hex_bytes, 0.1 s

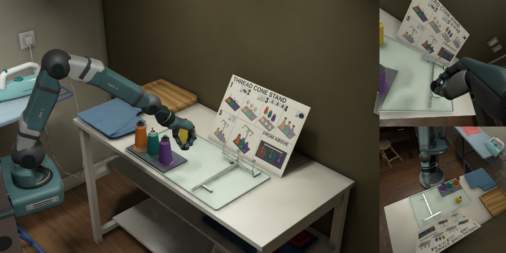R -34 1100 1746, 6 100 1, 96 -6 28, 6, tips 15 34 124, 24 58 126, 6 52 124. Base. Camera 1274, -1 50 86, 100 1 0

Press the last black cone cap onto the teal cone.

9257A17E980E80D784FFF800800800800800800800800800800800800
